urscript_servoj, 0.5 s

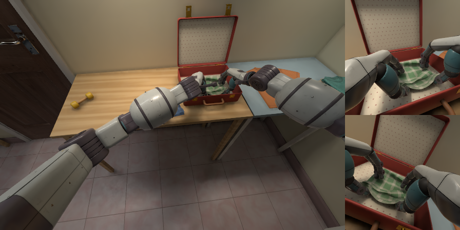R joints 59 60 -43 100 45 -40 41, 789 -363 32, 20 21 -96, 98 0 20, 51, tips 21 22 153, 30 93 154, 6 94 154. L joints 74 11 -66 89 10 -56 82, 786 -251 31, 17 -50 -85, -98 0 -20, 50, tips 22 -23 153, 30 -93 155, 6 -93 154. Torso joints 434. Base. Head -6 54. Camera 210 -8 599, 59 -6 -81, -10 -99 0
servoj([1.0378, 1.0545, -0.7507, 1.7451, 0.7887, -0.7026, 0.7113]) # right
rq_move(146) # right
set_thumb([0.021, 0.022, 0.153]) # right
set_index([0.030, 0.093, 0.154]) # right
set_middle([0.006, 0.094, 0.154]) # right
servoj([1.2951, 0.1842, -1.1597, 1.5494, 0.1670, -0.9690, 1.4309]) # left
rq_move(148) # left
set_thumb([0.022, -0.023, 0.153]) # left
set_index([0.030, -0.093, 0.155]) # left
set_middle([0.006, -0.093, 0.154]) # left
set_torso([0.434])
set_base([0.000, 0.000, 0.0000])
set_head([-0.1043, 0.9418])

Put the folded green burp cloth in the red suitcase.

servoj([1.0501, 1.0661, -0.7511, 1.7581, 0.8193, -0.7298, 0.7052]) # right
rq_move(147) # right
set_thumb([0.021, 0.023, 0.153]) # right
servoj([1.3061, 0.1851, -1.1588, 1.5632, 0.1981, -0.9969, 1.4270]) # left
rq_move(140) # left
set_thumb([0.020, -0.019, 0.154]) # left
set_index([0.029, -0.093, 0.155]) # left
set_middle([0.006, -0.094, 0.155]) # left
